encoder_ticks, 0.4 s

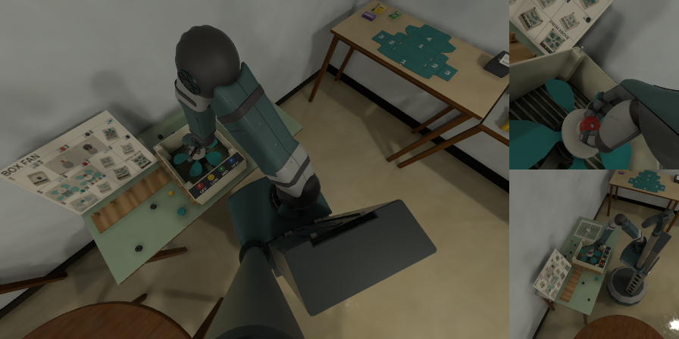R joints -33 36 128 -22 7, 453 277 845, -3 7 -100, 89 46 1, 20, tips 14 29 124, 24 62 125, 6 67 125. Torso joints 647. Base. Camera -8 153 1573, 34 -14 -93, -37 -93 0
1674,2462,3504,1798,2125,20,14,29,124,24,62,125,6,67,125,647,0,0,2048

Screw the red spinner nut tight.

1685,2464,3512,1784,2217,6,19,57,113,22,48,120,5,51,119,647,0,0,2048
